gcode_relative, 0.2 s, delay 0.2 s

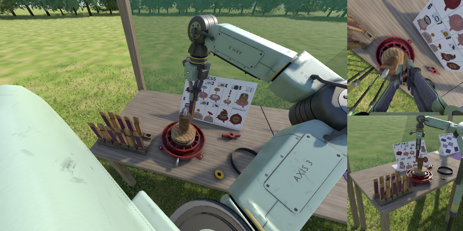R 618 256 1050, 0 0 -100, 93 -37 0, 7. Base. Camera 220 51 1352, 56 45 -69, 62 -78 0

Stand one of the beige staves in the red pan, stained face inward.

G91 G1 X-8.9 Y-12.8 Z-28.4 A0.0 B0.1 C-4.8 S0.0
